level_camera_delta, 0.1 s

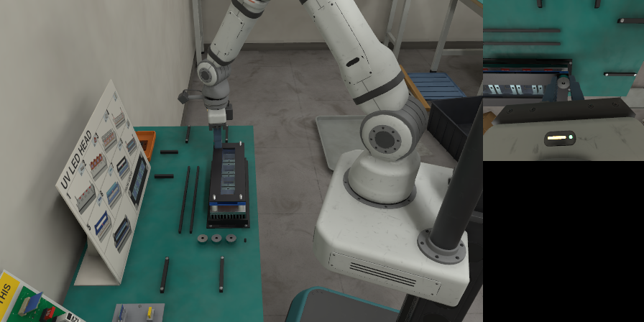R -74 704 1006, 0 100 0, -10 0 99, 23. Base. Camera 1600, 0 61 79, 100 1 0

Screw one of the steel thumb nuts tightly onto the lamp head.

R500500500500486500515 B500500500
